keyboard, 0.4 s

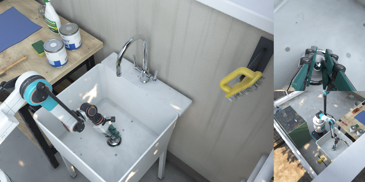R -127 1398 750, 50 85 -18, -34 0 -94, 19. Camera 1993, 0 79 61, 100 0 0

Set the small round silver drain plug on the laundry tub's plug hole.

> f5 x19
